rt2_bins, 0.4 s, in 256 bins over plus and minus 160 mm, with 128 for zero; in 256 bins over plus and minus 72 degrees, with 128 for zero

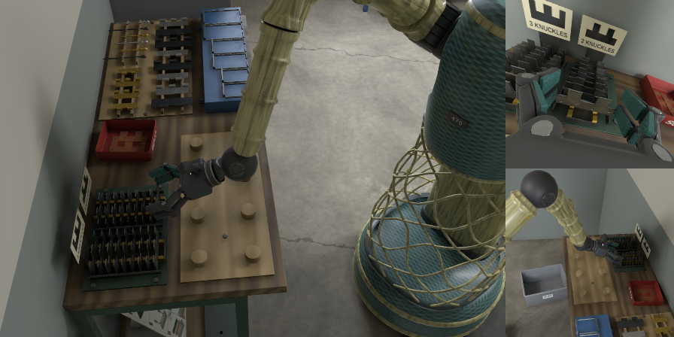R 921 -318 65, 78 -49 -40, -53 -85 1, 99. Camera 1198 470 1038, -40 -54 -74, -80 60 -1

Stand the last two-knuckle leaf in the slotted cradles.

0 128 127 124 128 128 128 49
